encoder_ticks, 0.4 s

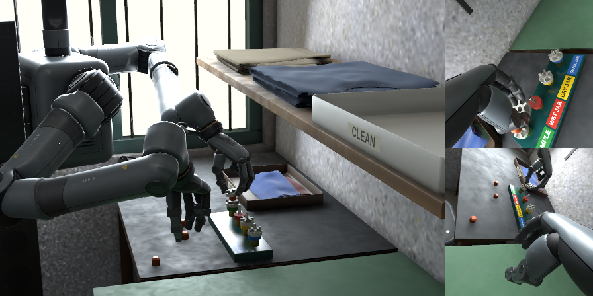R joints -55 21 67 121 -82 98 105, 137 -467 135, -1 -2 -100, 82 58 -2, 46, tips 16 16 124, 26 78 124, 6 78 124, -13 40 66. L joints 94 20 -94 112 47 -54 79, 389 -233 110, -1 0 -100, -62 78 0, 21, tips 17 -28 123, 25 -65 124, 6 -65 124, -14 -42 56. Torso joints 558. Base. Camera -443 -1588 633, 49 83 -26, 86 -51 -1
1427,2288,2813,3425,1112,3162,3244,46,16,16,124,26,78,124,6,78,124,-13,40,66,3120,2277,973,3323,2587,1436,2942,21,17,-28,123,25,-65,124,6,-65,124,-14,-42,56,558,0,0,2048

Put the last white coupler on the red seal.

1427,2288,2813,3425,1112,3162,3244,45,16,15,124,27,79,124,6,78,124,-13,40,66,3140,2238,982,3277,2650,1425,2908,6,18,-39,121,25,-60,123,6,-58,122,-13,-42,56,558,0,0,2048
